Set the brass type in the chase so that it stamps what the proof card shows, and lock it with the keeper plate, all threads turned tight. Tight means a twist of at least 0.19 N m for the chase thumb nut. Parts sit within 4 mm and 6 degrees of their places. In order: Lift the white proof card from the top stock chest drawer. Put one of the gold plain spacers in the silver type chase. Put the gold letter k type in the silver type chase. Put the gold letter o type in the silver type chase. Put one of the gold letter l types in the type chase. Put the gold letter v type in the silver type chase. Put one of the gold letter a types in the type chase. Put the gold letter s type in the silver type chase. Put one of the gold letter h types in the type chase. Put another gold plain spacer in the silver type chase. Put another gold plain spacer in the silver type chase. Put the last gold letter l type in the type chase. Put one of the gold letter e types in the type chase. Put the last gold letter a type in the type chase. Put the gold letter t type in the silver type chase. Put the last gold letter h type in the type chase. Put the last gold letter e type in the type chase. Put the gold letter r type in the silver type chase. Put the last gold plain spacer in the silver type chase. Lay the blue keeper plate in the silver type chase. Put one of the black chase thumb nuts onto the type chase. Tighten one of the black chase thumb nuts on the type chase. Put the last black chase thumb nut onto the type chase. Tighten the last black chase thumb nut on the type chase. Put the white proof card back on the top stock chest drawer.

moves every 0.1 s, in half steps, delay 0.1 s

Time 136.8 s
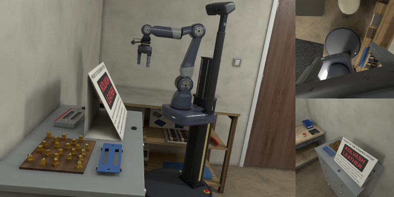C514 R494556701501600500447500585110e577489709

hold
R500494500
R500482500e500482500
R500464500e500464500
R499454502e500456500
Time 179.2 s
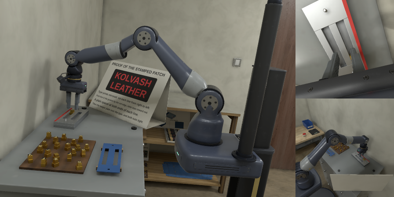C514 R420597546500600500401500517027e501505532

R545498394498532500500
R545500394498532500500
R545502396498532500500
R545502392498532500500
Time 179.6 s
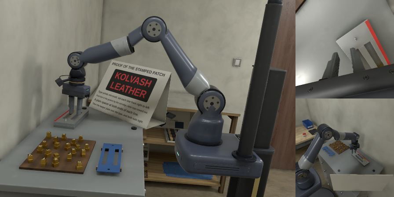C514 R429596523500600500408500540027e508497521

R543500396500532498500
R545500396500532498500
R545500396498532500500
R545500396498532500500
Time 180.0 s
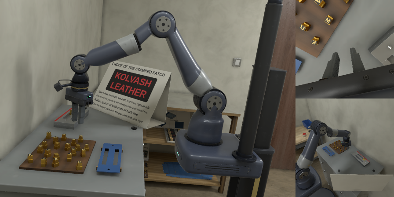C514 R439596500500600501421500561027e513492510

R545502394498532500500
R543502396498532500500
R545504398498532500500
R544508404498530498500
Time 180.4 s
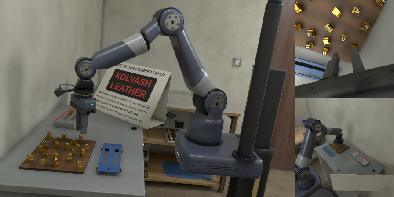C514 R448596476500600500438500578027e518490500

R536516420500526498500
R526522445500518500500
R515518469498510500500
hold
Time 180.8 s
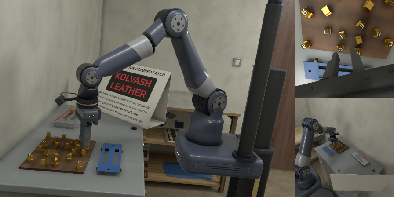C514 R455599459500600501454499589027e520492492

R502502500
hold
hold
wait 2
R502500506
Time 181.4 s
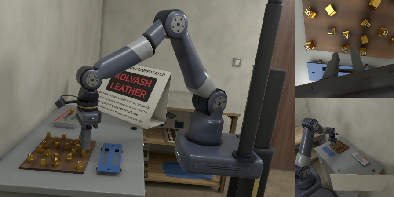C514 R456601457500600500455500589027e520492491

hold
hold
hold
R504510502500500500491
R502520504500498500500
